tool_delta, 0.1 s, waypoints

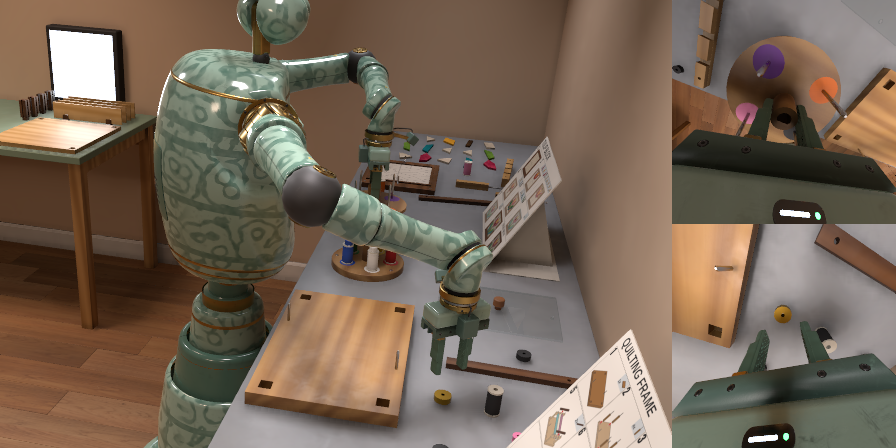R 244 696 1077, 0 100 -1, 90 1 43, 44. L 128 579 1636, 0 100 0, 4 0 -100, 31. Base. Camera 778, 2 38 93, 100 -6 0

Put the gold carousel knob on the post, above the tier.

R500500500500500501500 L500499509500500501489 B500499501
